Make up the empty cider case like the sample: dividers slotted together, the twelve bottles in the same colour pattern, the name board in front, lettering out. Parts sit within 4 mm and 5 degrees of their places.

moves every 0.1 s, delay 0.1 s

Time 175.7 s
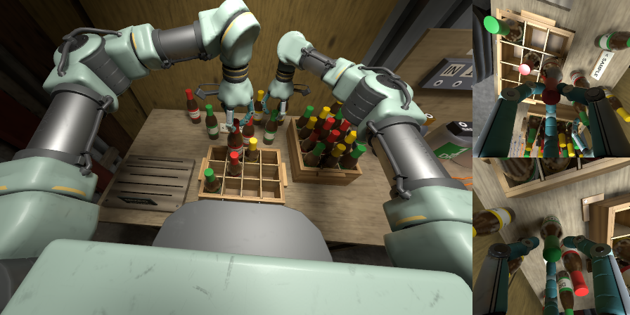C555 R545609381500600500424500435046t500469647i527515647m473515647e577550317 L503586339500600500435500576020t500519645i516491645m486492645e435536325

R500499498 L500539498
L499540499
L499535499
L500528499
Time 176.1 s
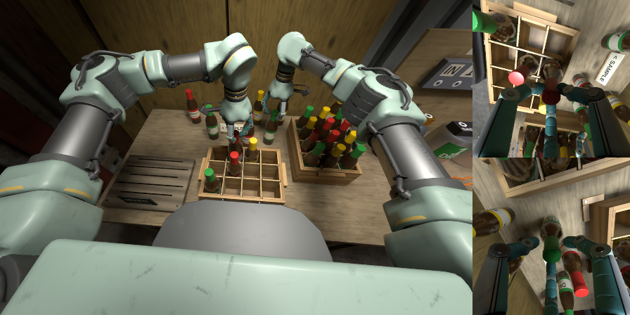C555 R545609381500600500424500435046t500469647i527515647m473515647e577550317 L503599339500600500435500576020t500519645i516491645m486492645e435545325

L500518498500500500500
L500509498
L500504498
L500501498
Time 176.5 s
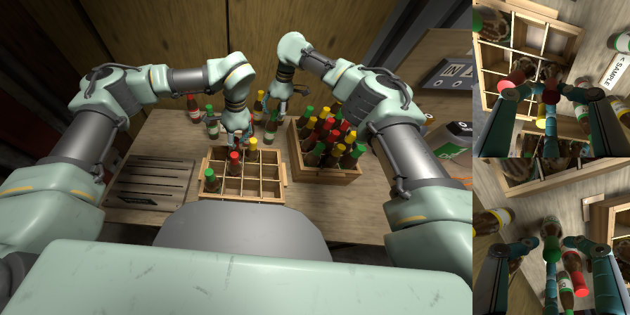C555 R545609381500600500424500435046t500469647i527515647m473515647e577550317 L503606339500600500435500576020t500519645i516491645m486492645e434550325

L500500499
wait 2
Rt500509500i493496500m508496500 L500506499t500486493i481512489m517509490
Rt500512500i490494500m511494500 L499510498t500501500i499500500m501500500
Rt500511500i490494500m511494500 L499505498t500501500i501499500m499499500
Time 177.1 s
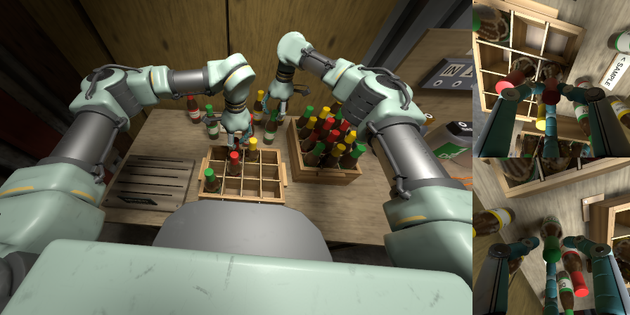C555 R545609381500600500424500435043t500471647i526515647m474515647e577550317 L503607339500600500435500576020t500519645i517491645m486492645e434551325

Rt500508497i490495496m510494496 L498497498t500502500i502499500m498499500
Rt500501500i497499500m501499500 L499481499t500503500i503499500m498499500
Rt500507497i493496497m508495496 L499467500t500506500i506497500m493496500
Rt500513494i484491492m517490491 L496459506t500507501m492495501
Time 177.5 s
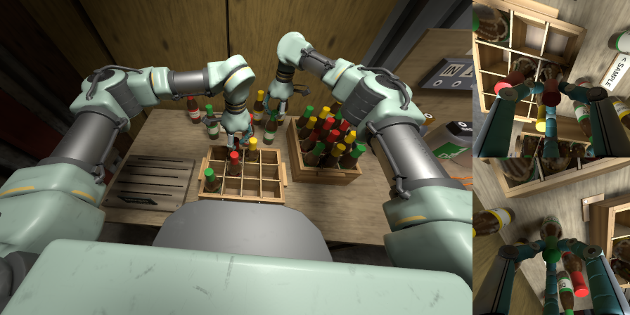C555 R545609381500600500424500435023t500481646i517510646m483510646e576550317 L503607339500600500435500576027t500522646i519489646m483490645e434551325

Rt500519491i478487487m523486486 L490461515i505497501m492495501
Rt500516493i481489489m520488489 L480474532m496498501
Rt500514494i482490490m518489490 L471487547
Rt500513494i483491491m517489491 L465499558
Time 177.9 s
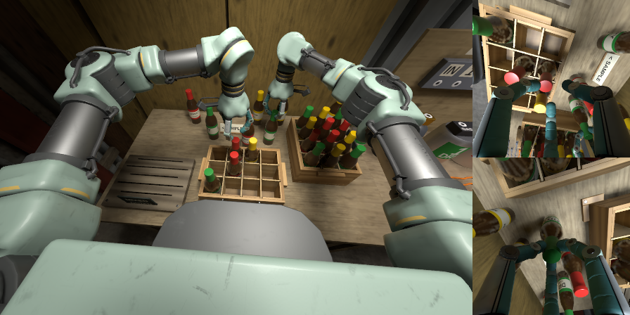C555 R545609381500600500424500435020t500483646i516509646m484510646e576550317 L501595343500600500435500576042t500529647i525486646m475485646e433542325

R499496498t500512495i485492492m515490492 L463504562
R500484498t500511495i486493493m514491492 L462507563
R500469497t500510496i487493494m513491493 L462507563
R500450497t500510495 L463506562
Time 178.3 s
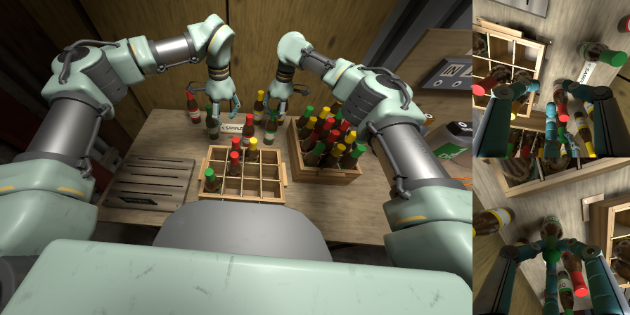C555 R545609381500600500424500435021t500482646i516509646m483510646e577550317 L490596362500600499435500576042t500529647i525485647m475485646e430541324

R500435495t500511495i487492493m514491493 L464504560
R499429491i486492492m515491492 L468503551
R498428485 L474502541501501500500
R496436472t500510495i487493493m514492493 L484501525
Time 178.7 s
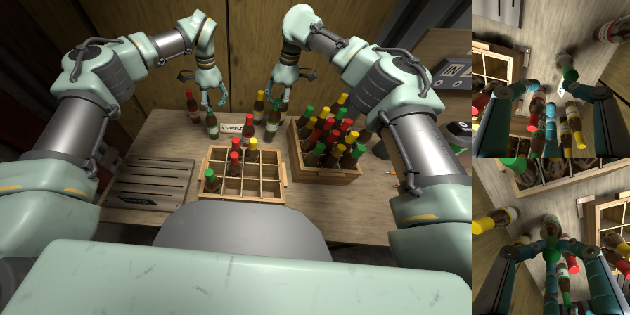C555 R545592380500600500424500435021t500482646i516509646m483510647e577540316 L478598382500600499435501576042t500529647i525485647m475485646e436540325

R493447459
R491464445i488494494m513492494
R489479436
R488492431i487493493m514491492
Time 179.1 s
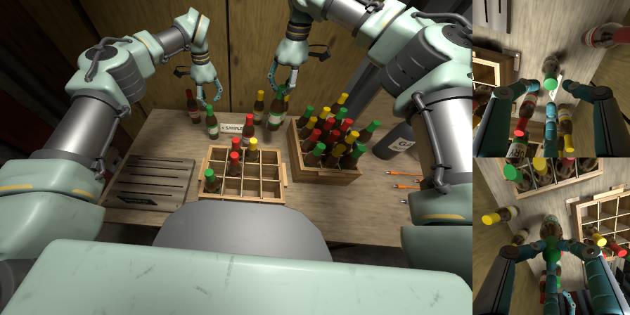C555 R543575370500600501424500435021t500482646i516509646m483510647e584528312 L474599389500600500435500576042t500529647i525485647m475485646e441541325

R488499431499501500500
R488502436
R489503443
R491501455
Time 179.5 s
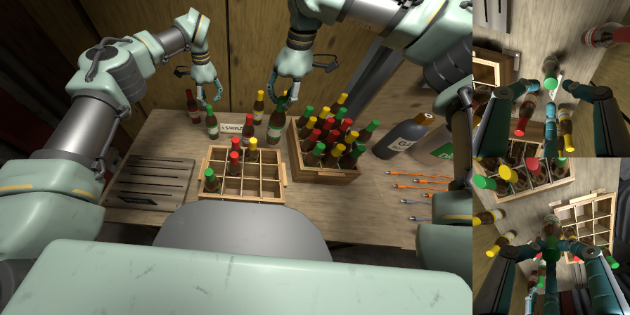C555 R539573349500600501424501435021t500482646i516509646m483509647e596524307 L474599389500600500435500576042t500529647i525485647m475485646e441541326

R493501466
R496499479
hold
R499498495
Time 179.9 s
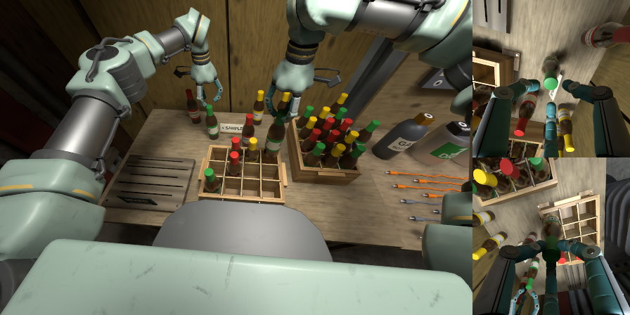C555 R537574337500600500424500435021t500482646i516509646m483509647e599522305 L474599389500600500435500576042t500529647i525485647m475485646e441541326

hold
hold
hold
hold
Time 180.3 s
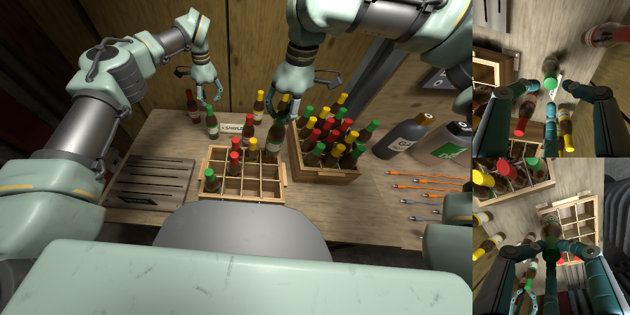C555 R537575336500600500424500435021t500482646i516509646m483509647e599522305 L474599389500600500435500576042t500529647i525485647m475485646e441541326

L499498496
hold
L499498496
R499497499
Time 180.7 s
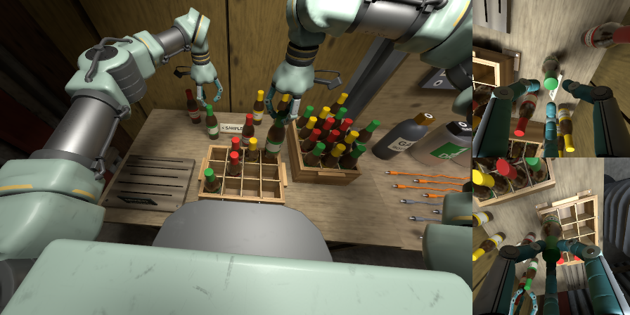C555 R537575336500600500424500435021t500482646i516509646m483509647e599522305 L474599389500600500435500576042t500529647i525485647m475485646e441541326

hold
hold
R500508499 L500510497500499500500
R500517499501500501500 L500521497
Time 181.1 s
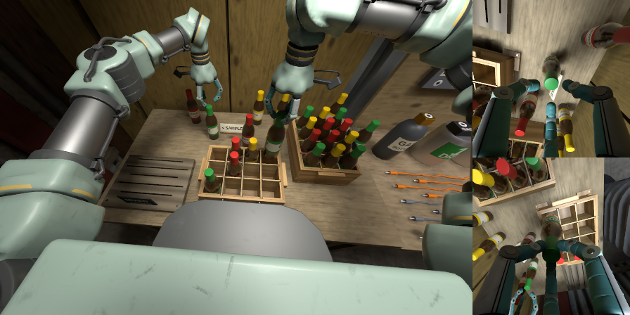C555 R537575336500600500424500435021t500482646i516509646m483509647e599522305 L474599389500600500435500576042t500529647i525485647m475485646e440541326

R501522499 L500529497
R500520499 L499529498
R500520499 L499519498
R500524499 L499510497
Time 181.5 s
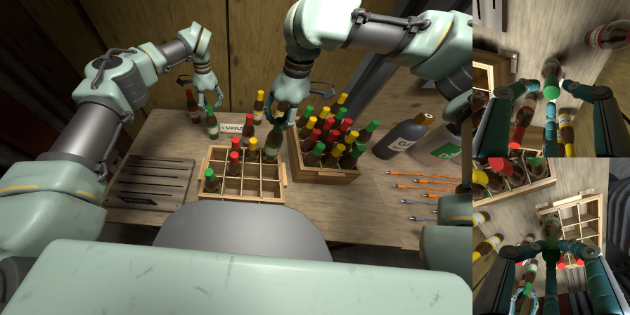C555 R537582337499600501424500435021t500482646i516509646m483509647e600527305 L474607389500600500435500576042t500529647i525485647m475485646e440545326

R500530498
R500536498
R499539498
R500540499
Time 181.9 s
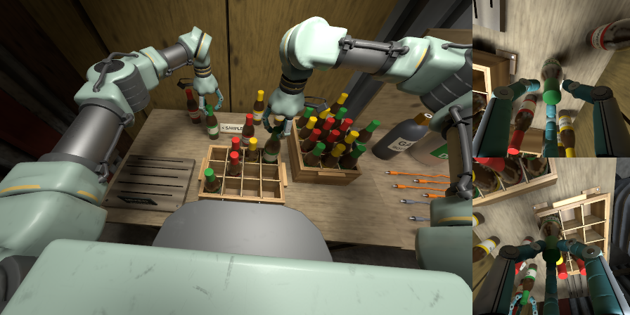C555 R537592337499600501424500435021t500482646i516509646m483509647e601534307 L474609389500600500435500576042t500529647i525485647m475485646e440547326

R499535499
R500528499
R499517498
R499509498
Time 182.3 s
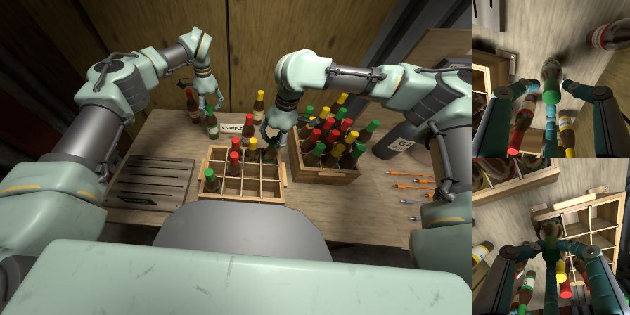C555 R537604337499600500424500435021t500482646i516509646m483509647e601543307 L474609389500600500435500576042t500529647i525485647m475485646e440547326

R500504498
R500502499
R500500499i487492492
hold
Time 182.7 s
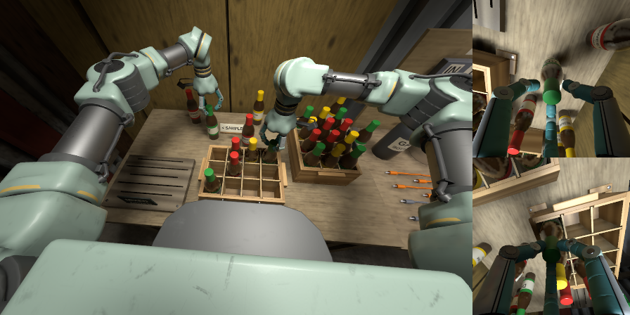C555 R537606337499600501424500435021t500482646i516509646m483509647e602545308 L474609389500600500435500576042t500529647i525485647m475485646e440547326

hold
R499506499t500506498i493496497m508496497 Lt500491500i492504500m507504500
R500510499t500501500i500500501m500500501 Lt500497499i496502499m504502499
R500505498t500498500i501501500m498501500 Lt500487495i483510493m516509493
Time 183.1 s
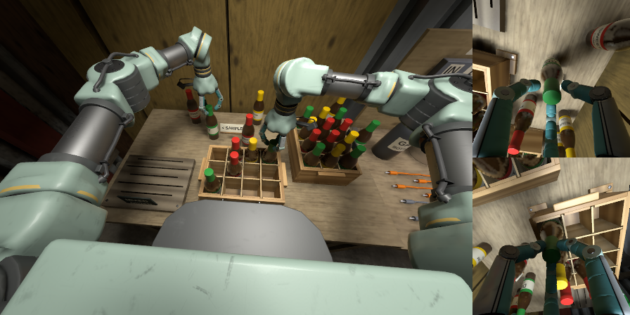C555 R537607337499600501424500435021t500482646i517509646m484510646e602546308 L474609389500600500435500576036t500525647i522487647m477487647e440547326

R500496498t500497500i502501500m497501500 Lt500495500i495503500m504502500
R500478499t500496499i502502499m497502499 Lt500503501i498501501
R499465500t500492500i506504500m493504500 Lt500495498i494504497m506504498
R497459505i506505500 Lt500484491i479512486m520512487
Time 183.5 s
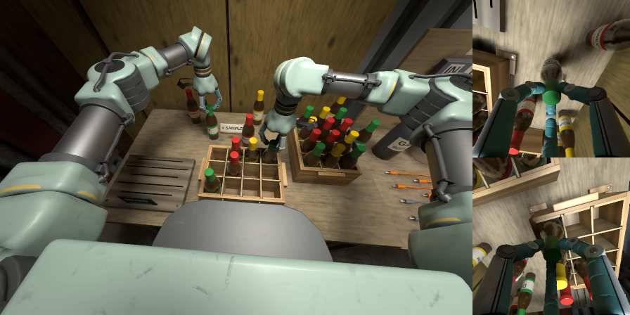C555 R537605337499600501424500435029t500478646i520511646m480511647e602545308 L474609389500600500435500576026t500522646i517490646m482489646e440547326

R492462513
R484475529t500498500i502501500
R476488544 Lt500483492i479513486m520512487
R471501554 Lt500483491
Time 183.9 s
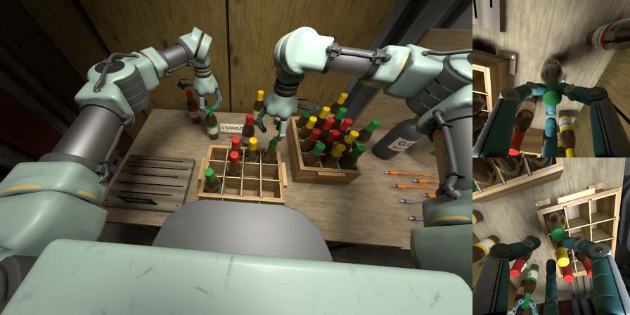C555 R534594342499600501424500435042t500472647i525515647m475515647e598537309 L474609389500600500435500576021t500520645i515491644m485491644e440547326

R468508559500499499500 L500495498t500482491i478513485m521512486
R468510560 L500482498m522513485
R469509558 L500466497t500481490i477514484
R473507549 L500446495t500479489i475515482m524514483
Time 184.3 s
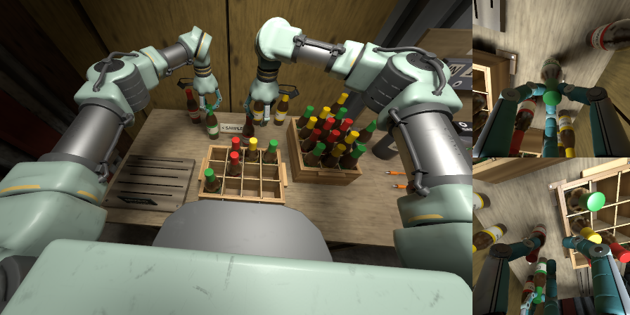C555 R524597361500600500424500435042t500471646i526514646m475515647e582539315 L474608389500600500435500576020t500520645i515491644m485491644e440547326

R479504538 L500432492t500477487i472517479m527516480
R487502523 L501426487t500476486i471518477m528517478
L504426480e500461494
L508437466
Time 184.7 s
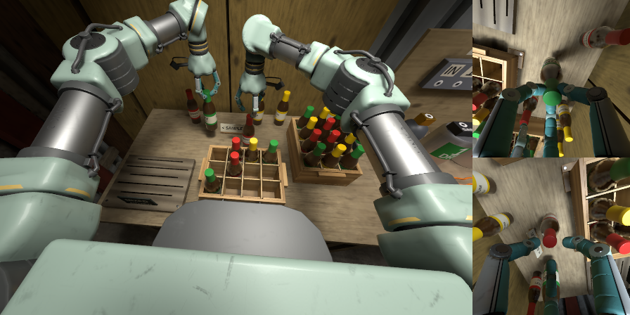C555 R518598373500600500424500434042t500471646i526514646m475515647e564543318 L474588387500600500435500576020t500520644i514491644m485491644e440535325

L512450452
L515468439
R501499498 L517483432
L518494428
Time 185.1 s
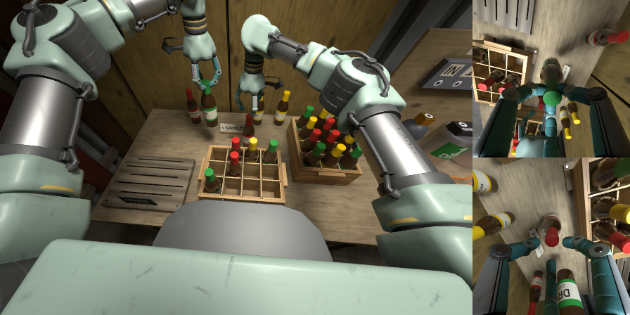C555 R517598374500600500425500434042t500471646i526514646m475515647e562543318 L478573373500600501435500576020t500520644i514491644m485491644e431526322

L519500428
L518502433
L516502440
L513501451
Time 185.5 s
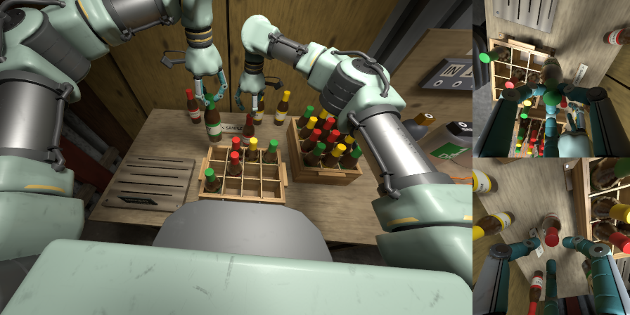C555 R517599374500600500424500434042t500471646i526514646m475515647e562543319 L483573352500600501435499576020t500520644i514491644m485491644e422527320

L510500463
L507500477
L504499488
hold
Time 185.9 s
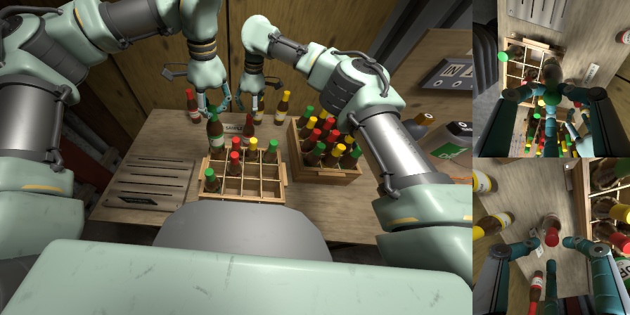C555 R517599374500600500424500434042t500471646i526514646m475515647e562543319 L486574341500600500435500576020t500520644i514491644m485491644e420529320

hold
L501497498
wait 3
R502498497 L502497499t500476486i472518477m529516478
R503498497
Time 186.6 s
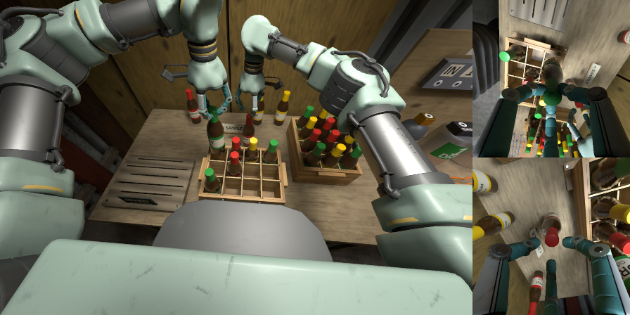C555 R517599374500600500424500434042t500471646i526514646m475515647e562543319 L486574340500600500435500576020t500520644i514491644m485491644e420529320

hold
L502497499
R501498498
hold
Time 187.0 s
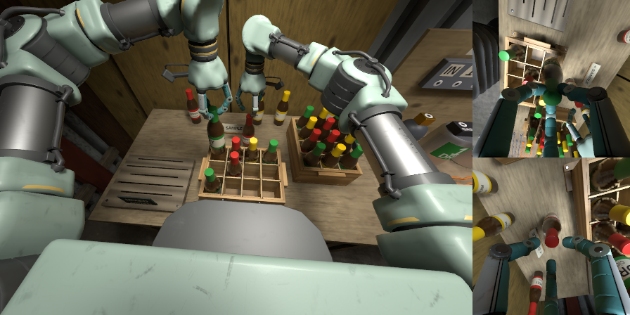C555 R518598374500600500424500434042t500471646i526514646m475515647e562543319 L487574340500600500435500576020t500520644i514491644m486491644e421529320

hold
R501510497 L500509497501500500500
R501521497500501500500 L499520497
R501530497 L499525497
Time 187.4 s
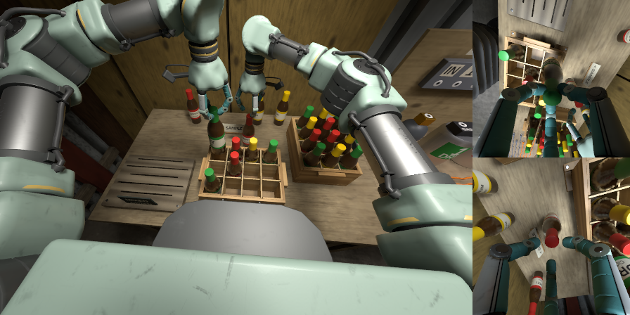C555 R518600374500600500425500434042t500471646i526514646m475515647e562543319 L487576340500600500435500576020t500520644i514491644m486491644e421529320

R501529498 L499522498501500501500
R501520498500500500500 L500520498
L500524498
L500530498
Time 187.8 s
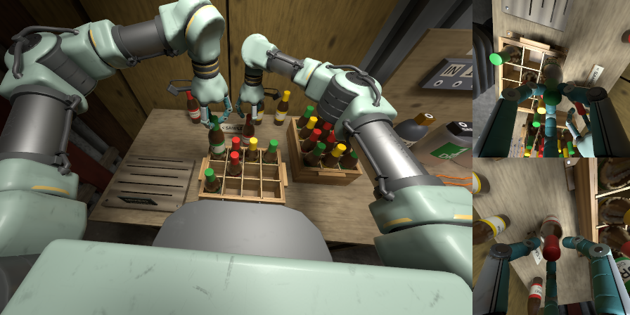C555 R518609374500600500424500435042t500471646i526514646m475515647e563549319 L486584340499600501435499576020t500520644i514491644m486491644e420534320

L501536498
L501539499
L501540499
L500535499
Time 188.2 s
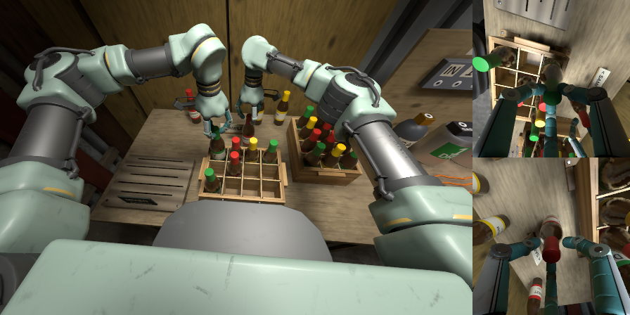C555 R518609374500600500424500435042t500471646i526514646m475515647e563550319 L486596340499600501435499576020t500520644i514491644m486491644e419542321

L500528498
L501517498
L501509498
L501504498
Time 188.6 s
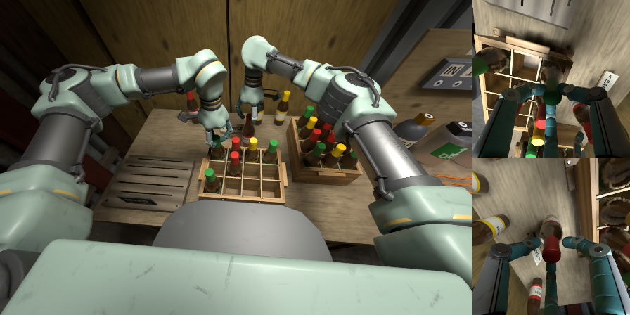C555 R518609374500600500424500435042t500471646i526514646m475515647e563550319 L486606340499600501435499576020t500520644i514491644m486491644e419549321

hold
L501500499
hold
hold
hold
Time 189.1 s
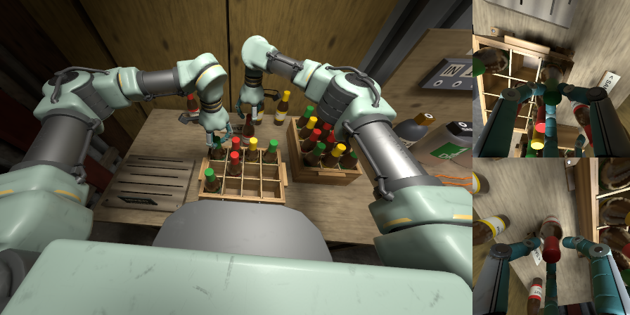C555 R518609374500600500424500435042t500471646i526514646m475515647e563550319 L486607340499600501435499576020t500520644i514491644m486491644e419550321

Rt500504500i496498500m504497500 L501505499t500481490i478514485m522513485
Rt500511500i490495500m510494500 L501510499t500493497i492505496m508505496e502513500
Rt500507498i490495497m511494496 L500505498t500501500i501500500m499500500e501509500
Rt500502500i498499500m503499499 L500496498t500502500i501499500m498499500
Rt500502500i498499500m503498499 L500483498t500503500i502499500m497498500
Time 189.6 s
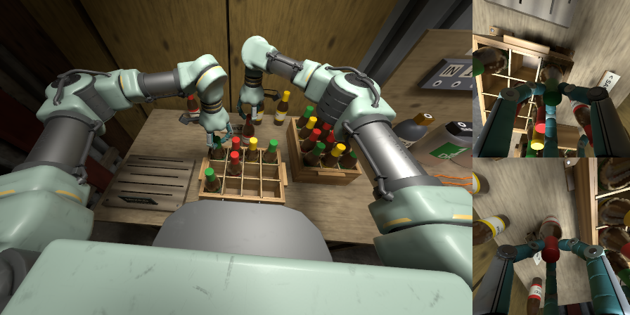C555 R518609374500600500424500435024t500479646i517510645m482510646e563550319 L486608341499600502435498576023t500522645i516491644m484490644e419552322

Rt500512496i488493494m514492493 L500468500t500503500i503498500m497498500
R501498498t500518492i479488488m523487488 L497460506502499500500t500510501i511494501m490494501
Rt500520489i475486483m526485483 L491461515504497500500t500510501i512493501m489495501
Rt500519490i476487485 L482474532507495500500t500506502i509495502m492496502
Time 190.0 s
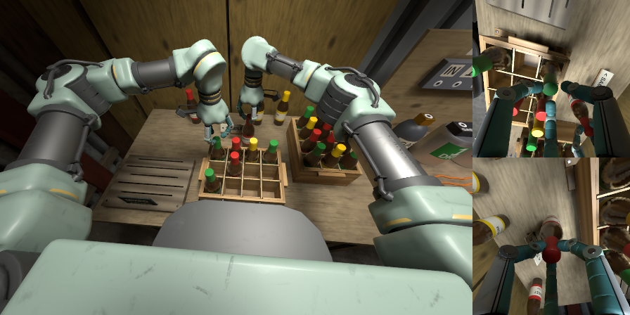C555 R518609374500600500424500435021t500482646i516509645m484509645e563550319 L486599341499600502434498575038t500529645i522487645m478486645e419547321

Rt500518490i477487485m524486484 L473487547510493499500t500502501i504498501
Rm524486485 L467498559512491499500
R500495499t500518491 L464504563513491499500m499500500
R500481497 L464507564514491499500
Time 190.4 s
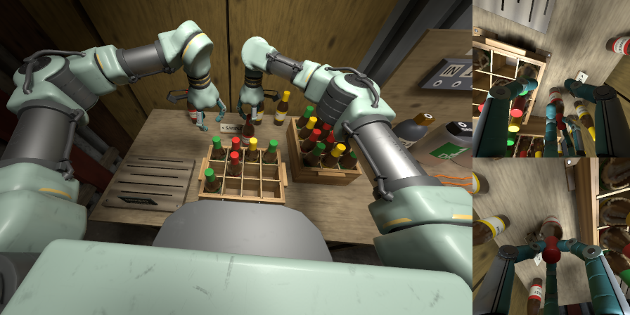C555 R518610374500600500424500435020t500482645i516509645m484509645e563550319 L478595356500599512429491570050t500533647i529483646m472484646e415543319

R501464496 L464508563515491499500
R502444494t500519490i475487484m525485483 L465508563515491498500
R503430492t500521488i473486482m528484480 L465507562515491498500
R503423491t500524486i470485479m530482477 L465507563514491497500
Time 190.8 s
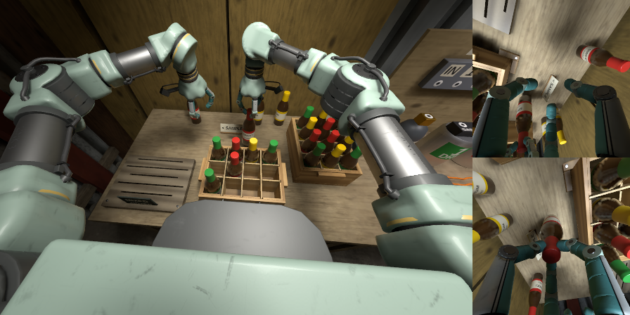C555 R518599373500600500424500435020t500482645i516509645m484509646e563545318 L466598377500596527422483560050t500532647i529483646m471484646e411546318

R503421490t500524485i470484478m531482476 L465507563514491497500
R503422488t500524486 L465506563514491497500
R503424484 L466506561514492497500
R503428474i469484477m531481475 L471505554513493497500
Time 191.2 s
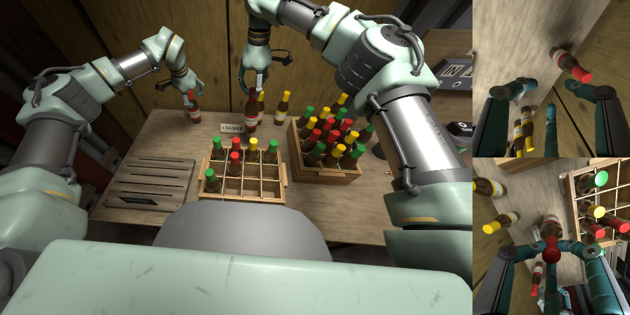C555 R519575371500600500424500435020t500482645i516509645m484509645e564531317 L455600398499592540416478549050t500532647i529483646m471484646e412551318

R503433463 L477504542510494498500
R502444450 L487501526507496499500
R502456439 L494500512
R501471430 L499498503
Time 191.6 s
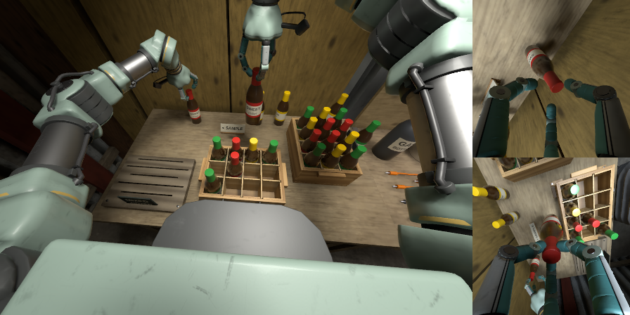C555 R519555360500600501424501435020t500482645i516509645m484509645e568516312 L447602412499587549413475542050t500532647i529483646m471484646e416554319

R501484425
R501497424
R501508427
R500524437
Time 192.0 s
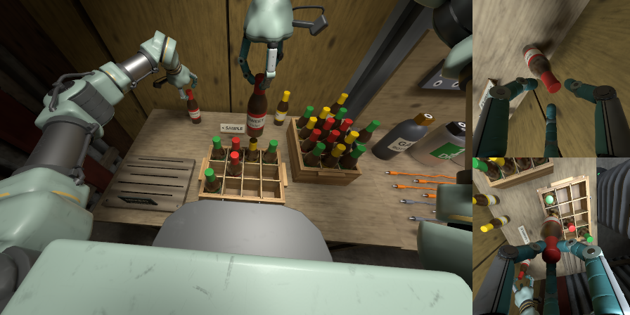C555 R519551337500600501424501435020t500482645i516509645m484509645e579506306 L446602413498587550413475541050t500532647i529483646m471484646e416555320

R500537449
R500548466
R501551479
R501545490
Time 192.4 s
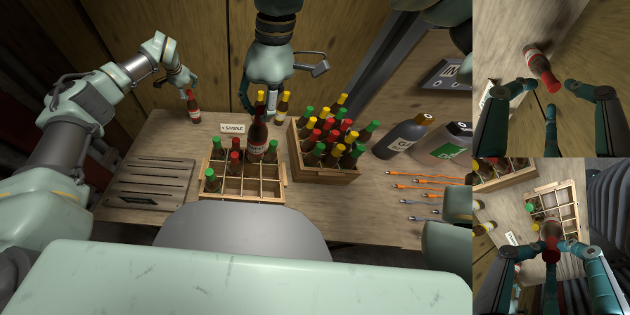C555 R519563322500600501424501435020t500482645i516509645m484509645e586508305 L447602413498587550413475541050t500532647i529483646m471484646e416555320

R501535495
R500520497
hold
R500501498
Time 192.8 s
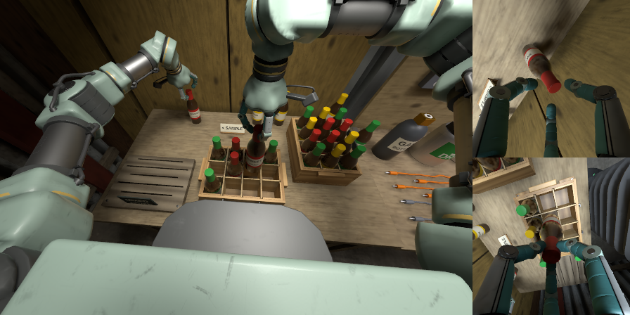C555 R519574320500600500424500435020t500482645i516509645m484509645e588517308 L447602413498587550413475541050t500532647i529483646m471484646e416555320

hold
hold
hold
hold
hold
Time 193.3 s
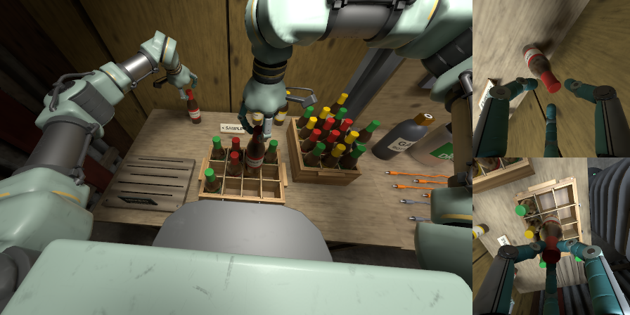C555 R519575321500600500424500435020t500482645i516509645m484509645e588518309 L447602413498587550413475541050t500532647i529483646m471484646e416555320

R500497499
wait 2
Ri470484478m532482475
R501498499
hold
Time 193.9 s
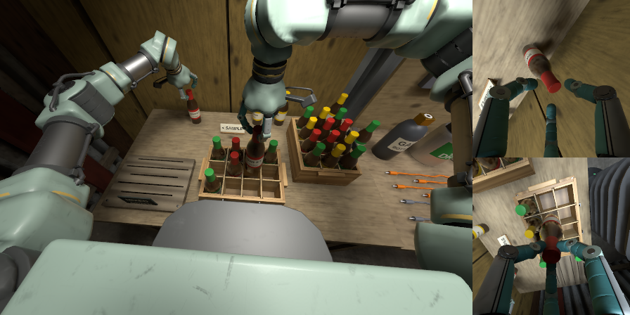C555 R519575321500600500424500435020t500482645i516509645m484509645e588518309 L447602413498587550413475541050t500532647i529483646m471484646e416555320

hold
R502509499 L502508504500500499500
R503519498500500501500 L503518509
R503524498 L503525513
R502521499 L502525513
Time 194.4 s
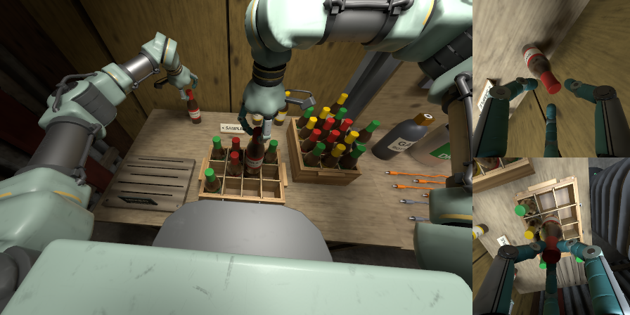C555 R519577321500600500424500435020t500482645i516509645m484509645e588520309 L447604415499587550412475541050t500532647i529483646m471484646e418556321

R501520499 L501517509
R501523498
R500530497
R500536497
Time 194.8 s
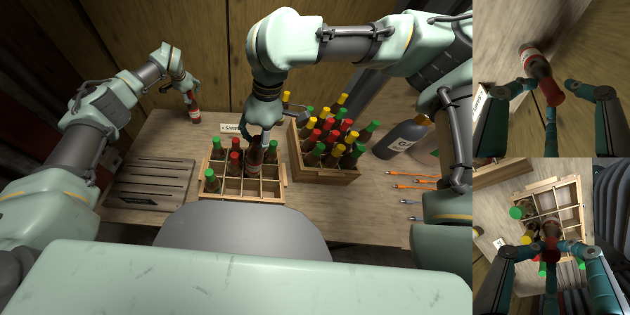C555 R519585321499600500424499435020t500482645i516509645m484509645e589526310 L447611418499587550412476541050t500532647i529483646m471484646e423559322

R500540498
R501540499
R501535499
R501528499
